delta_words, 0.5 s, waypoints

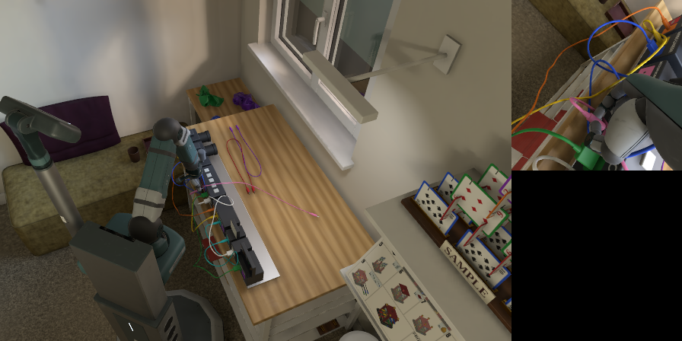R -213 1526 1204, 31 89 -33, -30 42 86, 0, tips 16 36 106, 19 55 109, 6 45 63. Base. Camera 2351, 3 75 66, 100 -4 0

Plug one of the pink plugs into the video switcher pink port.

R right 2 near 3 cw 1t503519488i504482486 B500500500
